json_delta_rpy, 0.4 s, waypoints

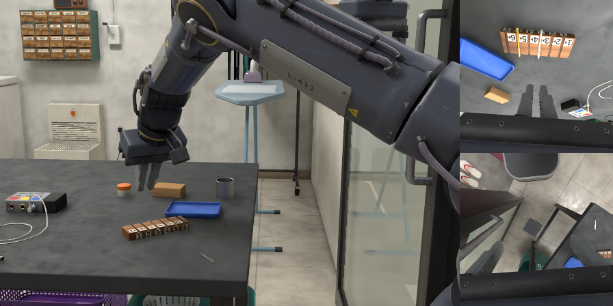R 445 11 297, 0 0 -100, 0 100 0, 110. L 720 306 88, 50 0 -87, 0 100 0, 10. Camera -185 641 361, 84 -49 -22, -50 -87 0

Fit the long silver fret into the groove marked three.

{"right": {"position": {"x": 0.2, "y": -0.1, "z": -0.2}, "rotation": {"roll": 0.0, "pitch": -0.1, "yaw": 0.0}}, "left": {"position": {"x": 1.3, "y": 0.0, "z": 16.0}, "rotation": {"roll": 0.1, "pitch": 0.0, "yaw": 0.0}}}
